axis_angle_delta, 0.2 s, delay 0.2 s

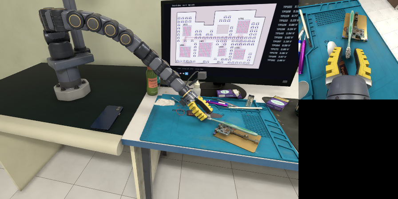R 591 256 34, 81 13 -57, 16 -99 0, 31. Camera 852 -226 395, -66 56 -50, 67 74 -5

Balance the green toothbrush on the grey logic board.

position: -0.4 -0.1 0.6; rotation: -0.72 0.69 -0.02 0.1; gripper: 3.7
